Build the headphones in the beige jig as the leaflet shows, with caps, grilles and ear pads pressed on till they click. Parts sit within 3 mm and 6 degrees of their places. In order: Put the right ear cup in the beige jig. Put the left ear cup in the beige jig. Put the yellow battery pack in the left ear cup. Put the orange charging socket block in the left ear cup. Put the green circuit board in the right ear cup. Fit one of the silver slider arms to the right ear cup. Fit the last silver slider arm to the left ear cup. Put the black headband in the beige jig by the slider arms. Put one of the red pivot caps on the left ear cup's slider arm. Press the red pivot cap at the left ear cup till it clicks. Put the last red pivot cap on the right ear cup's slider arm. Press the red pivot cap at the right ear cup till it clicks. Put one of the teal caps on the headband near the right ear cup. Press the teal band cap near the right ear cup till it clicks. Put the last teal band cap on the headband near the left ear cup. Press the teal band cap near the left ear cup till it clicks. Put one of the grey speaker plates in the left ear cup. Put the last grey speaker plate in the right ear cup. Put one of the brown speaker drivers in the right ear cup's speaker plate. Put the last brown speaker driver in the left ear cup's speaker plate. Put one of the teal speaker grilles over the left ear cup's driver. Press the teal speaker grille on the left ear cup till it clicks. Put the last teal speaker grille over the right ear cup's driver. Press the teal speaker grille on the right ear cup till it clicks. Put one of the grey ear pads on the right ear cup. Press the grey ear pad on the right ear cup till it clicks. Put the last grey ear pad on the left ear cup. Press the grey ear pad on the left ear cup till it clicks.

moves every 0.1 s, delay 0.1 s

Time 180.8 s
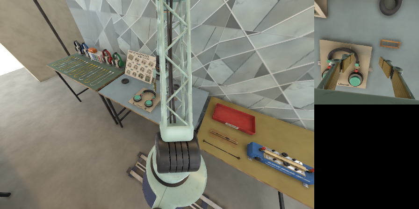C549 R513673450499600498586500449105e517485398

R551502548
R551503547
R550504547
R547504544
R542506540
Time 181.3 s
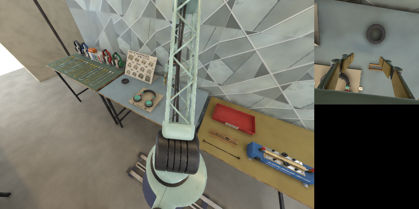C549 R539674475498600498586500449105e533496407

R535508534
R528510526
R517510516
R507510507
R501507502
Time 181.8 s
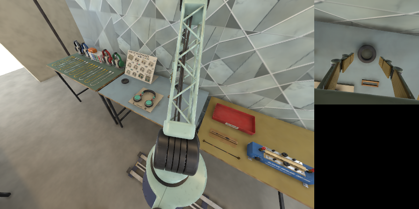C549 R554678488499600498586500448105e541505413

hold
hold
hold
hold
hold
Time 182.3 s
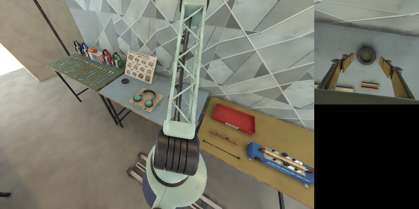C549 R554679488500600500586500448105e540505413

R500506500
R500512499
R500518499
R500519500
R500516500
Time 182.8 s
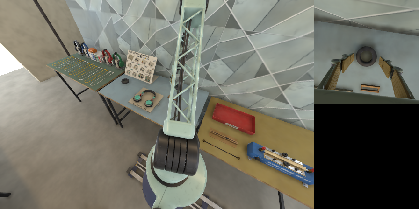C549 R554686488500600500586500448105e541509416

R500512500
R500505500
R500502500
hold
R500500500500500500482
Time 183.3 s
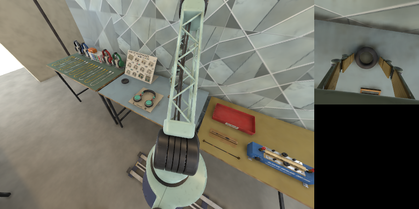C549 R554689488500600500586500448105e541511417

hold
hold
hold
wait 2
R500493500
R498486498
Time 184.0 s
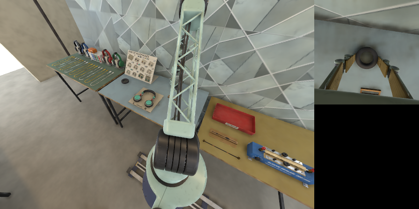C549 R554689488500600500586500448091e541511416

R491478491
R482476484
R473477475
R465482468
R460489463
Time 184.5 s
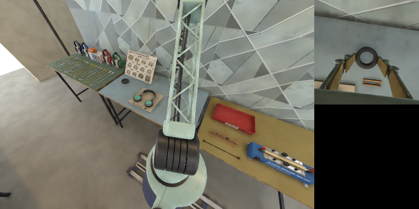C549 R545678480501600501586500448091e533497408

R456491459
R454493457
R452495455
R451495455
R451495455
